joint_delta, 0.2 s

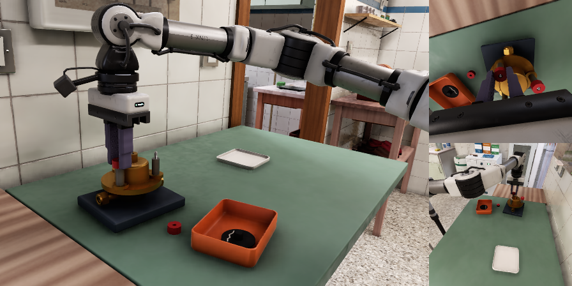R joints 16 102 -88 81 -78 94 -20, 769 249 975, 0 0 -100, 100 -8 0, 23. Torso joints 609. Base. Camera 322 626 1183, 53 -80 -29, -83 -56 5

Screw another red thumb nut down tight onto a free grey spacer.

R498514482494518488796477
